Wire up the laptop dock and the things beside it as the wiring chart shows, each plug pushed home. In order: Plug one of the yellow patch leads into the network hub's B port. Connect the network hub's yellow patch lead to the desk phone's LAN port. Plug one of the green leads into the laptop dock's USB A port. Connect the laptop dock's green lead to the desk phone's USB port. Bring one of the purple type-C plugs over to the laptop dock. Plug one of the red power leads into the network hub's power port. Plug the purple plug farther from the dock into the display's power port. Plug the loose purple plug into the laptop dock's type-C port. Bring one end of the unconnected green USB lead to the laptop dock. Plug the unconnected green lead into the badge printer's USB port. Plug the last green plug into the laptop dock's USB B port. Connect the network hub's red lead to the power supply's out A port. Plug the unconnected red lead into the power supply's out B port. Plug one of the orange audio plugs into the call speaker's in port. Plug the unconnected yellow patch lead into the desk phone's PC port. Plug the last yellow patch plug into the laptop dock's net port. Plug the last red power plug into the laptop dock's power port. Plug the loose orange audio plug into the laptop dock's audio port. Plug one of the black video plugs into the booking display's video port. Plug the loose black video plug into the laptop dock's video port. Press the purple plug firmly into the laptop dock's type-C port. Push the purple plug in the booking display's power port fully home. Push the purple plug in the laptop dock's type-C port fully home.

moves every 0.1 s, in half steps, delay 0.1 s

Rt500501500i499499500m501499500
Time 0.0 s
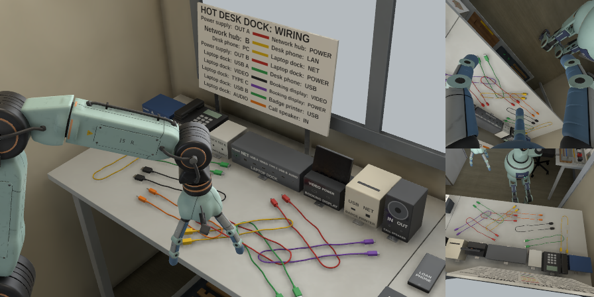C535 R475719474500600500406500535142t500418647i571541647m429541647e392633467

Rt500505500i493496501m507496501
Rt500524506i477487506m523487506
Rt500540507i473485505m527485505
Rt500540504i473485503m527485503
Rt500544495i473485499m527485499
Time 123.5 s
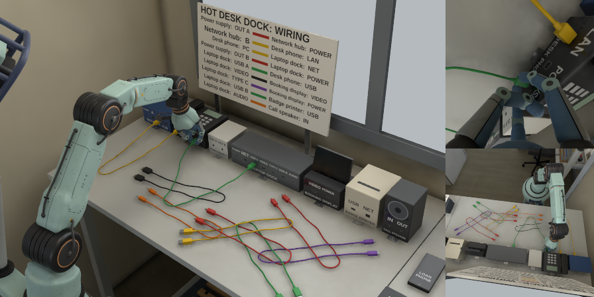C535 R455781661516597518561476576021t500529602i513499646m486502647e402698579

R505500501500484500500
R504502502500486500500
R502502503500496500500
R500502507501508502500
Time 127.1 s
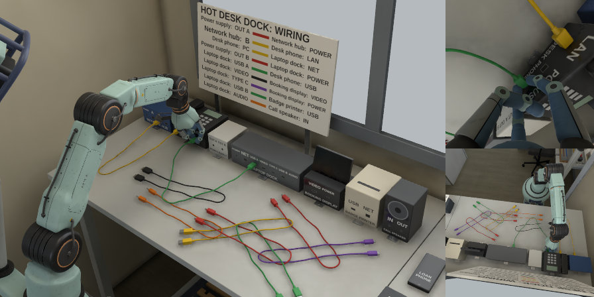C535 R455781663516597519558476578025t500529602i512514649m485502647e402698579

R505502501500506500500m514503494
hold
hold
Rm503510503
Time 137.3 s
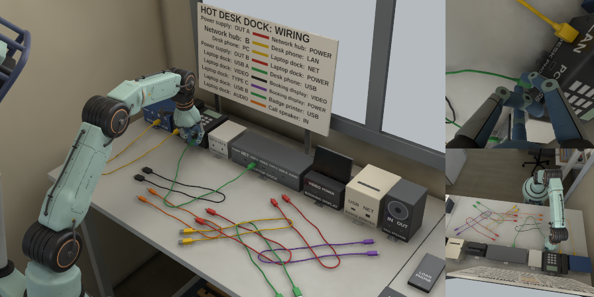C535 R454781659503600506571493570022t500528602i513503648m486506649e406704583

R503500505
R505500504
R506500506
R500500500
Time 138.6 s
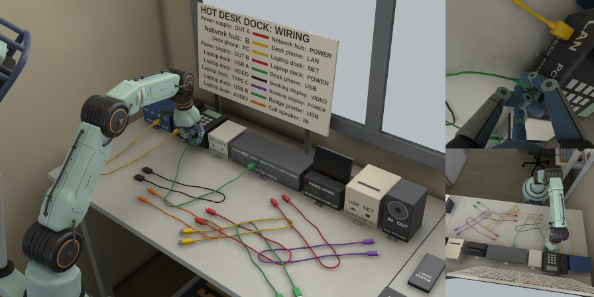C535 R454781660506599509573489567021t500529602i512502648m486506649e405703583

R502500503510500489500
R506500503508492491500
R508502502509486492500
R508500502509488492500
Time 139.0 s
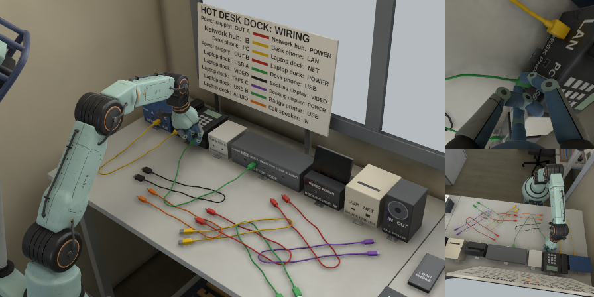C535 R454781661513598516573480566021t500528602i512502648m485505649e402699579

R505500504506498494500
R503500505503508498500
R501500506502512499500
R500500507502512499500
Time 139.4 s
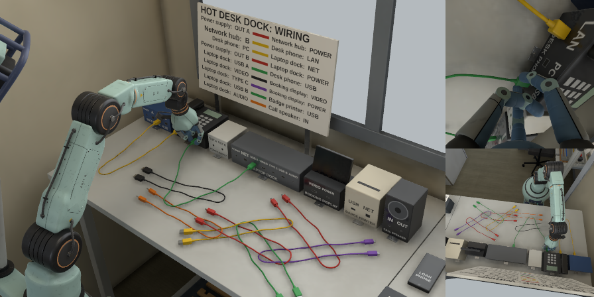C535 R455781661516597520571475566021t500529602i512500647m485503648e401697577

R500500507502514499500
R500500507500514500500
R500500507500514500500
R501500506502512499500
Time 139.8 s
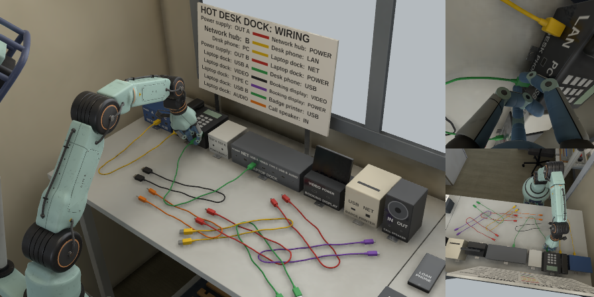C535 R454781661518597518577475559021t500528602i512500647m485503648e401697578

R503500505502502499500
R506500503500492500500
R507500500499486498500
R507500500501486497500
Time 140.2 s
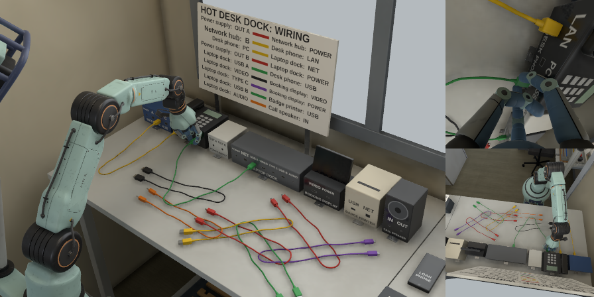C535 R454781662518597518578475557021t500529602i512500647m485503648e401697578

R507500500502486499500
R507500500500486500500
R507500500500486500500
R508500502500488500500
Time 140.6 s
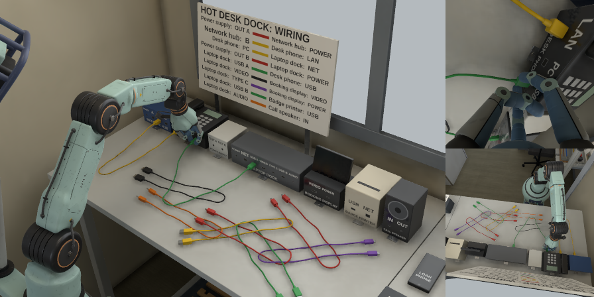C535 R454781661517597520572474565021t500529602i512500647m485503648e401697577

R506498503502498499500
R501500506502510499500
R500500507500516500500
R500500507500516500500
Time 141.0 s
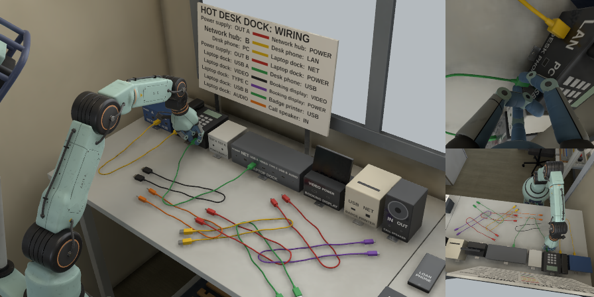C535 R455781661516597520571474566021t500528602i512500647m485503648e401697577

R500500507502512499500
R501500506502508499500
R503500505500500500500
R504500502500496500500
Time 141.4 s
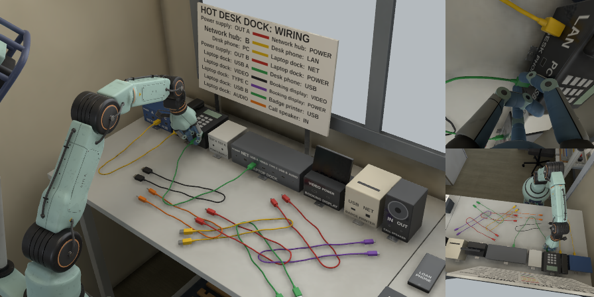C535 R454781661518597519577474559021t500529602i512500647m485503648e401697578

R505500501502494499500
R506500503502494499500
hold
hold
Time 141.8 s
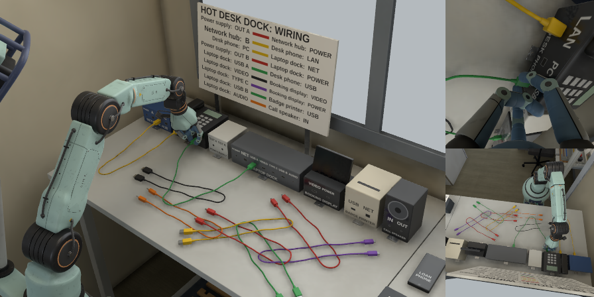C535 R454781661518597519575474561021t500528602i512500647m485503648e401697578

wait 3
R506500506
hold
R507500508
hold
hold
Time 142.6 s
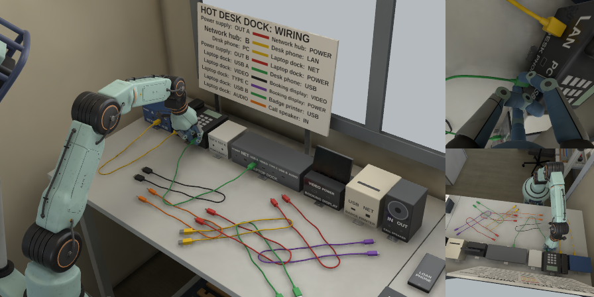C535 R455781662517597519574474562021t500529602i512499647m485502648e401697578

hold
hold
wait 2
R505502504503494498500
R506502503505490497500
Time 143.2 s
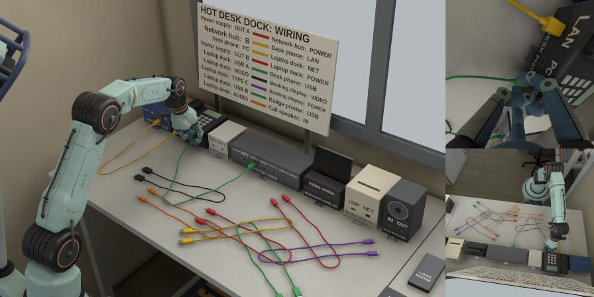C535 R455781662518597519574474562021t500529602i512498647m485502648e401697578

R509500504506490494500
R509500504506492494500
R505500504507496496500
R503502505507502496500
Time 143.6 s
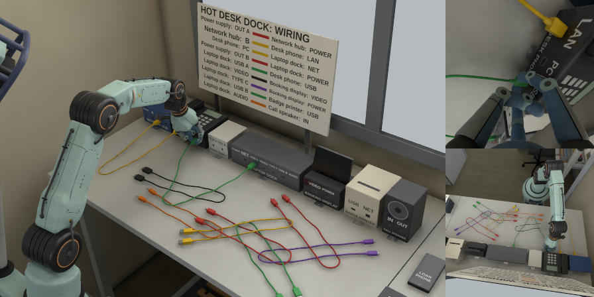C535 R455781661519595524569469566021t500529602i512498646m485501648e401695576

R504502507507506496500
R501500506507506496500
R502500508505506497500
R502500508502508499500
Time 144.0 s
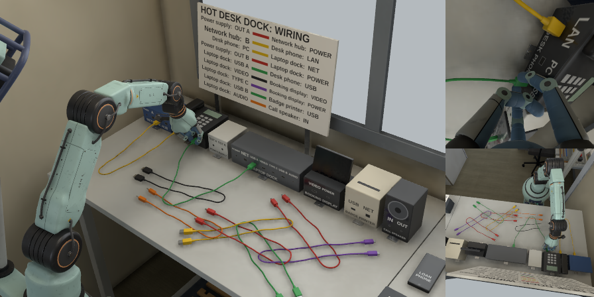C535 R455781662523594527571465561021t500528602i511498646m485502648e399694575

R502500508501508497500
hold
hold
R505500504500496500500
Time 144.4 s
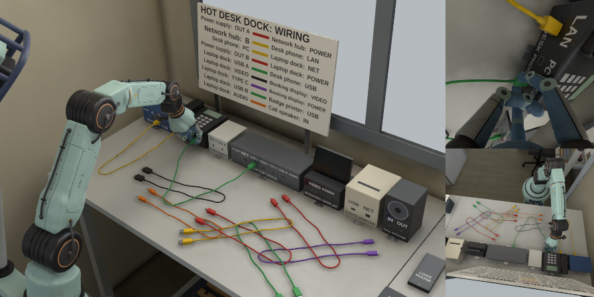C535 R455781662525593526573464558021t500529602i511498646m485501648e399694575

R506500503500492500500
R506502503502490499500
R505502504503492501500
Ri495513501m509508498
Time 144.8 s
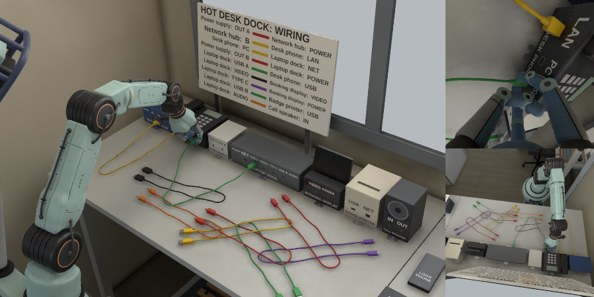C535 R455781662523593528570464562021t500528602i511498646m485501648e399694574

Ri493519500m513512496
R505500504500502500500i493520500m516513494
Ri488516496m521509491
R502502503500502500500i482509492m522502489
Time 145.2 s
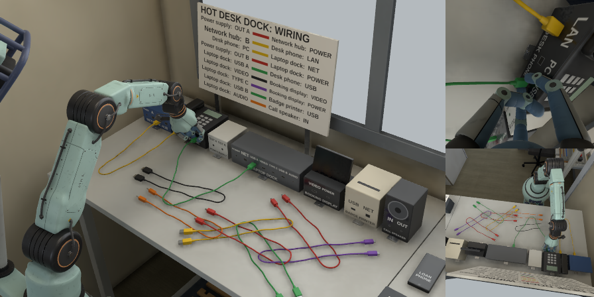C535 R455781662522593528570465562027t500529602i515511649m487512647e399694574

Ri480507492m523495489
hold
Rm502490499
Rm503484498
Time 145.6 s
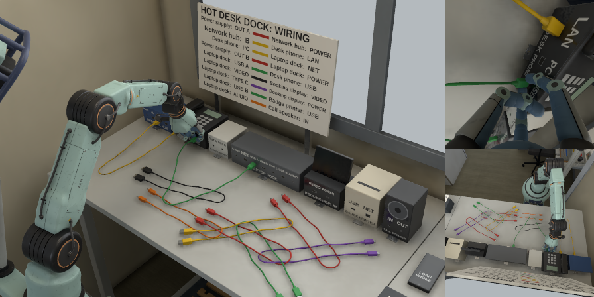C535 R455781662523593528570465562027t500529602i515512649m488512647e399694574

Rm506480495
Rm513483492
Rm505500498
Rm499510502
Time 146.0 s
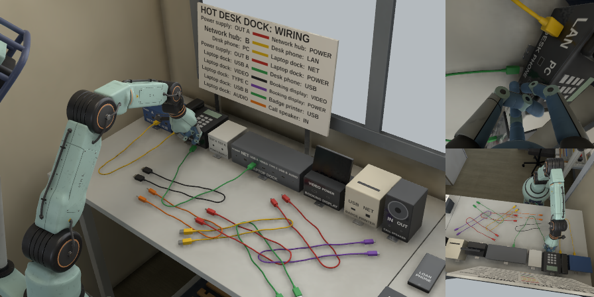C535 R455781662523593528570464562018t500529602i497513641m494492643e399694575

Rm496512504
Rm496508503
hold
hold
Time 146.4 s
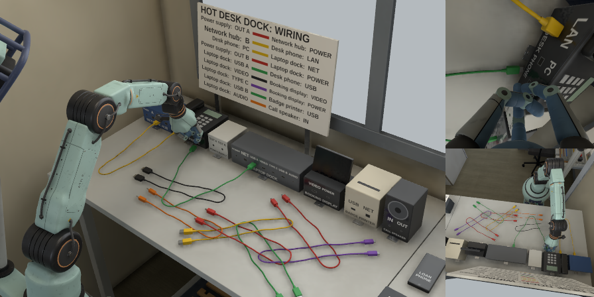C535 R455781662523593528570464562019t500528602i497513641m490502646e399694575

R498500497498498501500m500503500
R493498492495492503500
R491498489483478510500
R490500487472466516500m501501500
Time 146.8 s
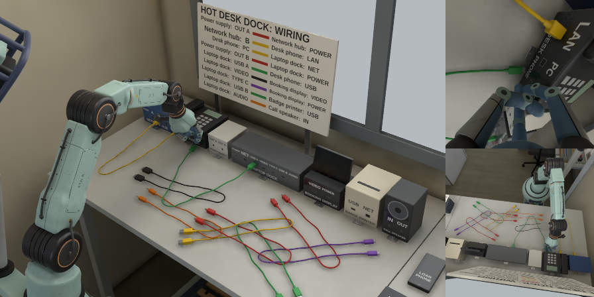C535 R454781661520595526568468566023t500529602i496518641m489505647e399693574

R491502489470462515500
R491502489472466512500
R491502492483480507500
R494502494492492502500
